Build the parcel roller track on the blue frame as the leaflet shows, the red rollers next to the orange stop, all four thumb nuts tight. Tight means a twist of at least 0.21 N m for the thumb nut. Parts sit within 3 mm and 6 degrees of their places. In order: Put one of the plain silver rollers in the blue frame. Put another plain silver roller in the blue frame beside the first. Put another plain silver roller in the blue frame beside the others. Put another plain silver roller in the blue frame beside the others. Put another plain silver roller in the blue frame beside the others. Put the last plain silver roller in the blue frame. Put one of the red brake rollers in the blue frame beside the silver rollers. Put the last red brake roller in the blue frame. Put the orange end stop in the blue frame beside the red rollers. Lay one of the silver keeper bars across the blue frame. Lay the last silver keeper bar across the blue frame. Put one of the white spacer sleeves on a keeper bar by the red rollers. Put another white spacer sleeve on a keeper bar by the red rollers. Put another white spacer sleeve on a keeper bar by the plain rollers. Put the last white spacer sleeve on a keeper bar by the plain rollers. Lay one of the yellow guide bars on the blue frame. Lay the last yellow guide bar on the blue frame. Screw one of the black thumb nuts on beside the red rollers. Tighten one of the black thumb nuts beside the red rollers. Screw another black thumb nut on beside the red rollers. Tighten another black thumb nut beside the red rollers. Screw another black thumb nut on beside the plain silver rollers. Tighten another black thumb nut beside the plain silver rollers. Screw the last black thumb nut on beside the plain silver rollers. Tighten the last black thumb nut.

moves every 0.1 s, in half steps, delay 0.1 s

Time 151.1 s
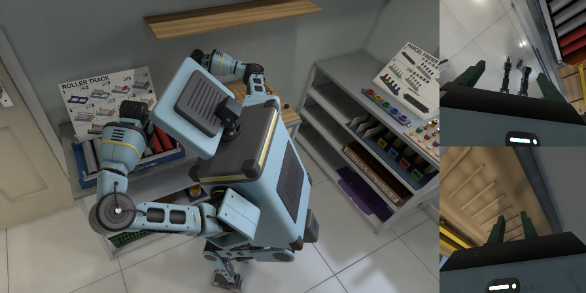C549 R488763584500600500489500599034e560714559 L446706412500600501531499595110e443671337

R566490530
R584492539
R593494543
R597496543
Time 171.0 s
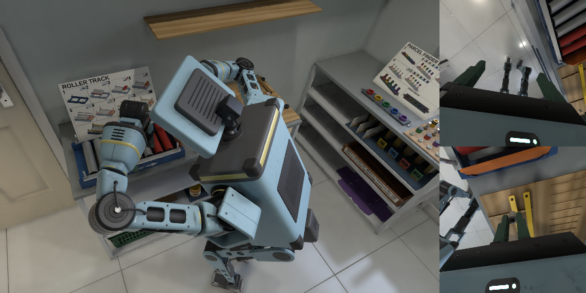C549 R483743506500600500455500589016e537707557 L446706412500600500531500595110e443670337

R453500399e391492467
R457498401499500502500e394494457
R461500403e401496452
R469500418e420494454
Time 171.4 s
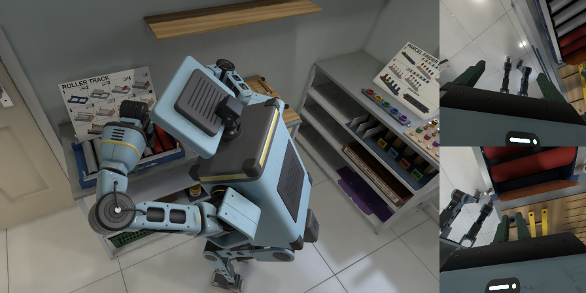C549 R473743484500600500455500589016e514705548 L446706412500600500531500595110e443671337

R474500434
R484500456
R490500471
R494500484
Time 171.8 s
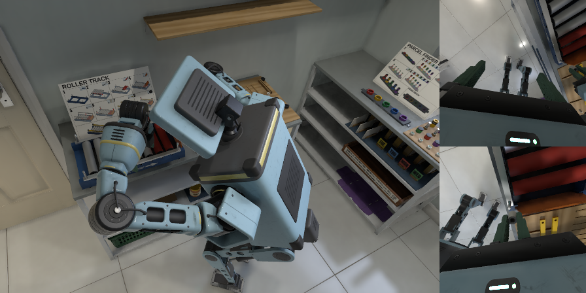C549 R469743473499600500455500589016e504704541 L446706412500600500532500595110e443671337

R497500492
R499500497
hold
hold
R500500500
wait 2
R500514500
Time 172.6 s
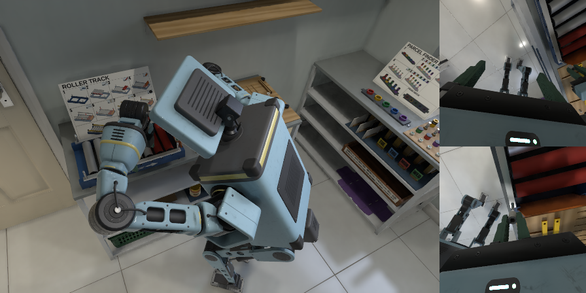C549 R469743472499600500455500589016e503704540 L446706412500600501532500595110e443671337

R500528500
R502530501
R502524501
R500518500
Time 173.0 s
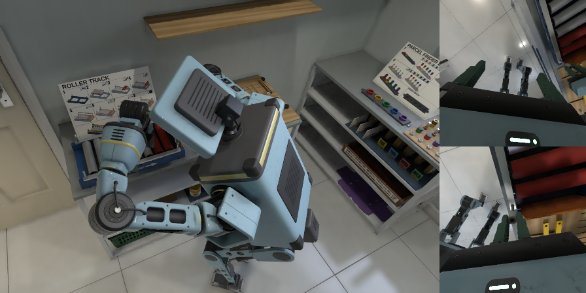C549 R469749473499600500455500589016e504708541 L446706412500600501531500595110e443671337

R500512500
R500506500
hold
hold
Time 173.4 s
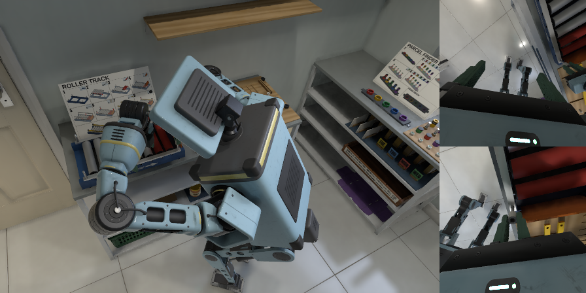C549 R469750473499600500455500589016e504709541 L446706412500600501531500595110e443671337

R500508500
R500518500
R500526500
R500530500
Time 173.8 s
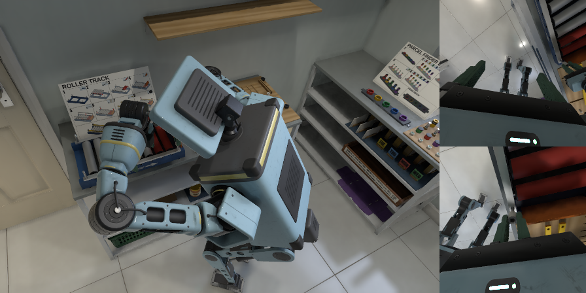C549 R469754473499600500455500589016e504711541 L446706412500600501531500595110e443671337

R500532500
R500530500
R500522500
R500514500
